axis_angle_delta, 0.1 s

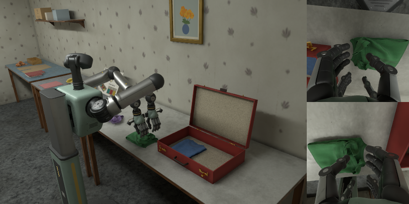R 494 -158 102, -6 -8 -100, -1 -100 8, 39, tips 0 -29 145, 23 27 147, 0 28 147, -23 28 147. L 384 -160 104, 6 -9 -99, 2 100 -9, 40, tips 0 30 145, 23 -28 147, 0 -28 147, -23 -28 147. Base. Camera -543 -1434 949, 59 72 -36, 75 -65 -6

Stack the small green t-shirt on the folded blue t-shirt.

right position: 0.1 2.9 0.7; rotation: 0.99 0.14 0.00 0.5; gripper: 4.0; thumb: 0.0 0.0 0.0; index: 0.0 0.0 0.0; middle: 0.0 0.0 0.0; ring: 0.0 0.0 0.0
left position: 0.1 2.8 0.7; rotation: 0.95 0.31 -0.03 0.5; gripper: 4.0; thumb: 0.0 0.1 0.0; index: 0.0 0.0 0.0; middle: 0.0 0.0 0.0; ring: 0.0 0.0 0.0
base: 0.0 0.0 0.0
